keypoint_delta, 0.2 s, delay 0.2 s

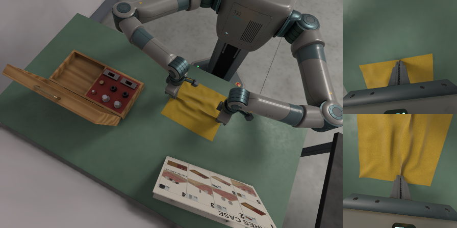R 53 886 417, 0 100 0, -50 0 -87, 2. L 278 886 287, 0 100 0, -50 0 -86, 3. Base. Camera 900, 4 94 33, 100 -4 0

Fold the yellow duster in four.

R491454486498501497502501505 L492454484503500505499500497 B500500500
